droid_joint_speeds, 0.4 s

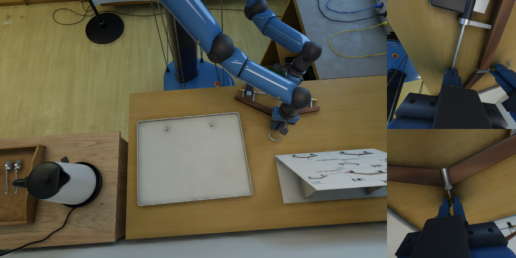R joints -25 43 45 -5 -86 -112, 631 17 16, 8 -7 -99, 67 74 0, 13. L joints -1 9 96 22 -97 51, 516 126 19, 11 -37 -92, 69 -64 34, 4. Torso joints 666. Base. Camera 699 -437 897, -27 16 -95, 54 84 -2

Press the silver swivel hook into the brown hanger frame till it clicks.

[-0.06, -0.07, 0.13, 0.00, -0.06, 0.05, 0.99, 0.00, 0.00, 0.00, 0.00, 0.00, 0.00, 1.00, 0.000, 0.000, 0.000, 0.000]
